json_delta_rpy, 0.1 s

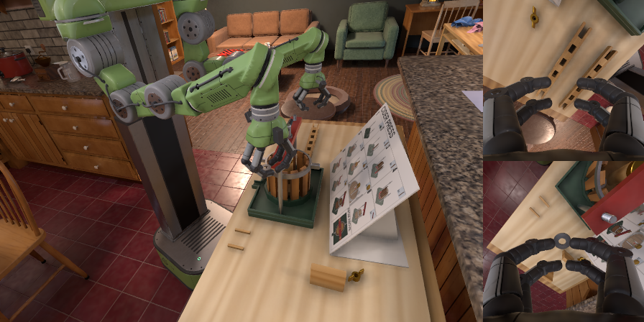R 639 -115 260, 4 -1 -100, 34 94 0, 19, tips 18 -19 131, 18 16 131, -18 10 129, -18 -10 129. L 483 377 192, 0 0 -100, -60 -80 0, 34, tips 18 25 131, 18 -25 130, -18 -25 131, -18 25 131. Base. Camera 956 -526 668, -58 58 -58, 75 65 -11

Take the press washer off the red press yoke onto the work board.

{"right": {"position": {"x": 0.8, "y": -15.1, "z": -15.3}, "grip": 0.03, "index": {"index_x": 0.0, "index_y": 1.0, "index_z": 0.3}, "middle": {"middle_x": 0.0, "middle_y": 1.4, "middle_z": 1.4}, "ring": {"ring_x": 0.0, "ring_y": -1.4, "ring_z": 1.4}}}
